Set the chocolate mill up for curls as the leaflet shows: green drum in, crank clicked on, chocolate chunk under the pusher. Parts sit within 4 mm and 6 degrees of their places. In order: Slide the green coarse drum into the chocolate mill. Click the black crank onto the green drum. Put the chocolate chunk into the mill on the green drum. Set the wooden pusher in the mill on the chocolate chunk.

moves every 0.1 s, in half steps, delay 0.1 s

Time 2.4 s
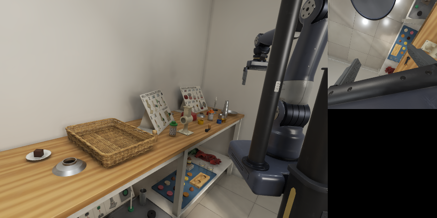C515 R626519492500600501400500503110e626448409

hold
B505500500
B517501500
B532503500
R500502507 B545504500
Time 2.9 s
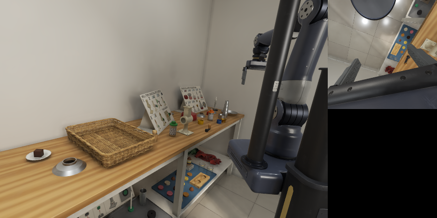C515 R625519499500600501400500503110e625448416

B552504500
B555504500
B550504499
B542503499
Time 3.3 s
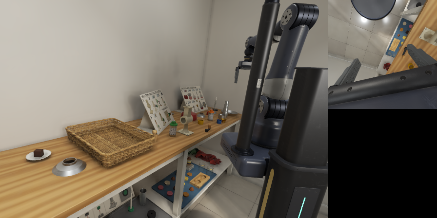C515 R624519520500600501400500503110e625448433

B529502500
B513501500
hold
hold
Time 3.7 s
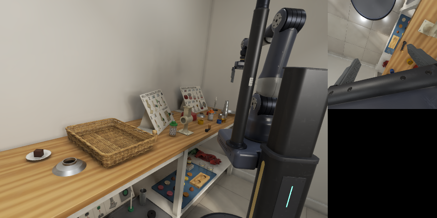C515 R624519531500600501400500503110e624448446

hold
hold
R484510499503500499460
R463520497504498501460
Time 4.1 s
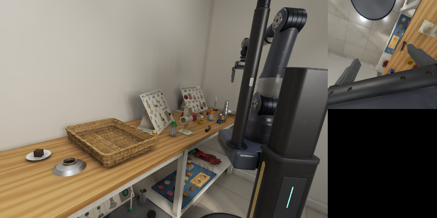C515 R624520530500600501400500503110e624448446

R438534498509498501460
R416546498512498501460
R406550496513498502461
R406550496513498502500
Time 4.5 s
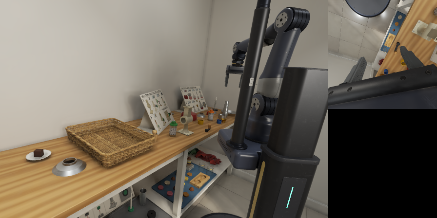C515 R608528530500600508400500502075e626448445

R405552497513498502500
R403552496513496502500
R403552496514496500500
R405552497516498501500
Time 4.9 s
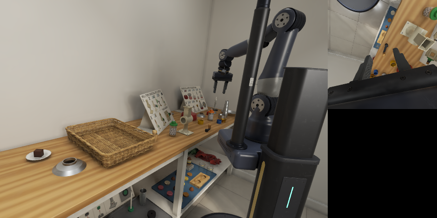C515 R587539529500598518400500499050e627448450

R402552498515498503500
R403550496513496502500
R403550496513496502500
R405550497513498502500
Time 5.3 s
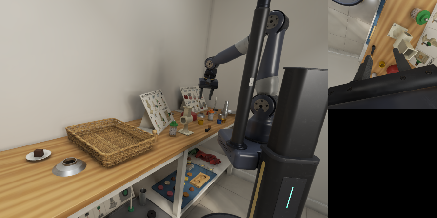C515 R565551528499596528400500497050e618448461

R403552499513498502500
R403552499513496502500
R405550497515496503500
R405552497515496503500
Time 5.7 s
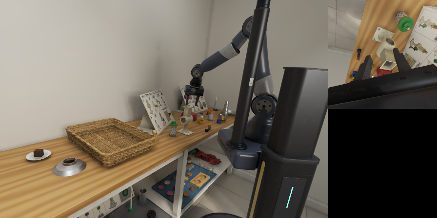C515 R544562527498593538400500495050e601452470

R407554501514498500500
R413556503513498499500
R442550506509498501500
R473538508506498502500
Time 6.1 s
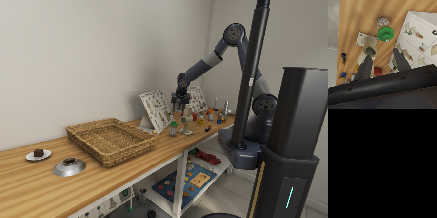C515 R524574527498589546400501494050e581461475

R493520507
R499506502
hold
hold
hold
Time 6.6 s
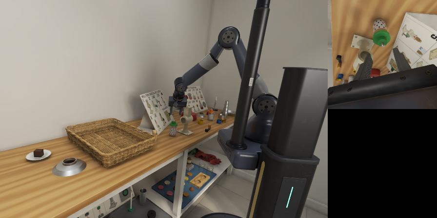C515 R522578528497588548400500493050e576464477

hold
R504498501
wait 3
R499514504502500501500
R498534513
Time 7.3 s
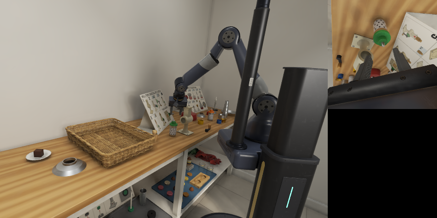C515 R522578528497588548400500493050e576464477

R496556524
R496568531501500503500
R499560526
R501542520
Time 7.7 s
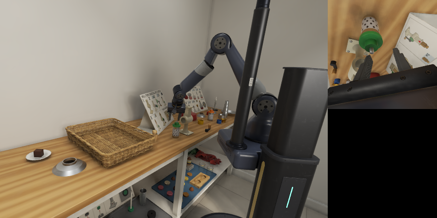C515 R521591534496587549400499493050e570471482

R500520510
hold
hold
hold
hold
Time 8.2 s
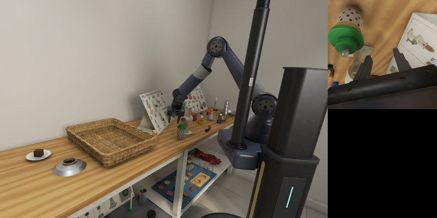C515 R521595536496587549400499493050e567475485

R503486492
R505470482
R509448465
R517434454
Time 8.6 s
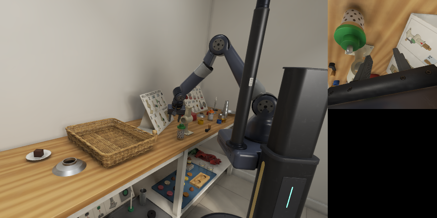C515 R521591533496587549400499493050e568473483

R533436442
R546446437
R553462437
R552482449
